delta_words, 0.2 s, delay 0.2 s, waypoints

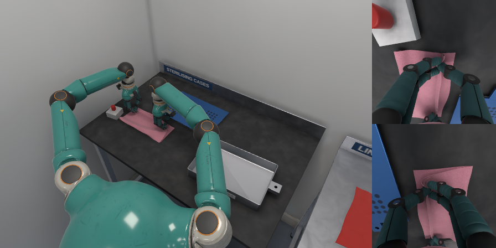R -133 870 849, -1 100 -2, -60 -2 -80, 0, tips 0 -16 143, 12 -5 144, -12 -5 144. L -291 871 969, -2 100 -2, 60 3 80, 0, tips 0 16 143, 12 6 143, -12 5 144. Base. Camera 895, -2 71 70, 100 3 0

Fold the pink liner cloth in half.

R right 1 down 1 away 1 tipaway 1t500523489i500483490m500483490 L right 0 tipaway 0t500478489i500516489m500517490 B500500500
